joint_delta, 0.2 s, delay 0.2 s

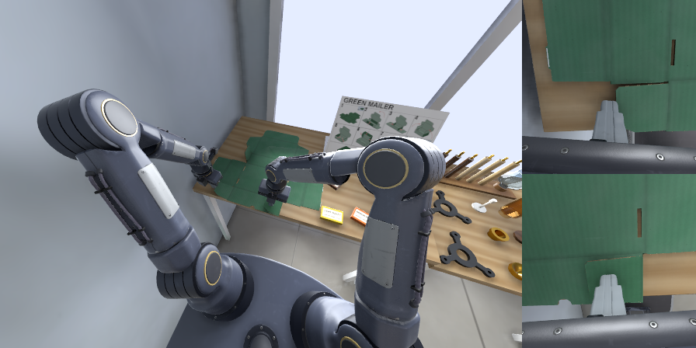R joints -35 53 7 96 -27 44 61, 389 98 801, 0 7 -100, 0 -100 -7, 0. L joints 18 21 -9 117 -23 29 -16, 391 365 802, 14 -1 -99, -13 -99 -1, 0. Torso joints 440. Base. Camera 43 26 1446, 58 20 -79, 32 -95 0

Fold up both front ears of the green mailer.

R501504499500500494501501 L454438478547525477613501
